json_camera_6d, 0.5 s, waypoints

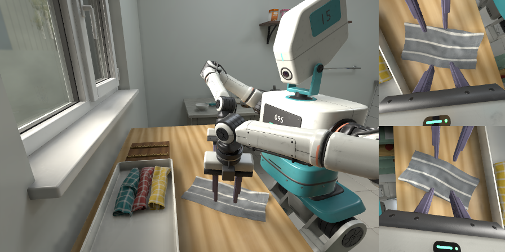R 127 177 748, -4 100 -5, -99 -4 13, 49. L 113 222 631, 5 84 55, 99 3 -13, 49. Base. Camera 485, -1 -94 -34
{"right": {"position": [0.127, 0.177, 0.748], "rotation": [-0.128, -0.056, -0.990, -0.991, -0.037, 0.131], "gripper": 0.049}, "left": {"position": [0.113, 0.222, 0.631], "rotation": [0.129, -0.547, 0.827, 0.990, 0.031, -0.134], "gripper": 0.049}, "base": [0.000, 0.000, 0.000]}

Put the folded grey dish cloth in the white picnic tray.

{"right": {"position": [0.147, 0.206, 0.748], "rotation": [-0.372, -0.159, -0.914, -0.911, -0.127, 0.393], "gripper": 0.047}, "left": {"position": [0.106, 0.240, 0.663], "rotation": [0.391, -0.551, 0.737, 0.912, 0.126, -0.390], "gripper": 0.046}, "base": [0.000, 0.000, 0.000]}
